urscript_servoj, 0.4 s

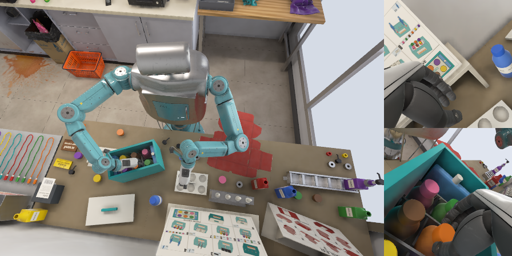R joints 96 47 -111 91 129 -57 -82, 445 -184 158, 0 0 -100, -31 95 0, 29, tips 15 24 124, 21 68 125, 4 69 125. L joints 64 29 -53 117 35 -103 60, 500 119 262, 0 0 -100, -100 1 0, 18, tips 15 -31 124, 21 -63 125, 4 -63 125. Torso joints 327. Base. Camera 597 178 1205, -38 -5 -93, -11 99 -1
servoj([1.6738, 0.8134, -1.9342, 1.5898, 2.2526, -0.9991, -1.4314]) # right
rq_move(178) # right
set_thumb([0.015, 0.024, 0.124]) # right
set_index([0.021, 0.068, 0.125]) # right
set_middle([0.004, 0.069, 0.125]) # right
servoj([1.1148, 0.5114, -0.9293, 2.0457, 0.6127, -1.7993, 1.0468]) # left
rq_move(208) # left
set_thumb([0.015, -0.031, 0.124]) # left
set_index([0.021, -0.063, 0.125]) # left
set_middle([0.004, -0.063, 0.125]) # left
set_torso([0.327])
set_base([0.000, 0.000, 0.0000])

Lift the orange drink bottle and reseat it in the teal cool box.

servoj([1.7630, 0.8228, -1.9351, 1.6241, 2.2830, -1.0442, -1.3820]) # right
rq_move(218) # right
set_thumb([0.017, 0.050, 0.116]) # right
set_index([0.020, 0.051, 0.119]) # right
set_middle([0.005, 0.060, 0.122]) # right
servoj([1.1109, 0.5125, -0.9313, 2.0449, 0.6099, -1.7952, 1.0469]) # left
rq_move(207) # left
set_thumb([0.015, -0.030, 0.124]) # left
set_index([0.021, -0.064, 0.125]) # left
set_torso([0.328])
set_base([0.000, 0.000, 0.0004])
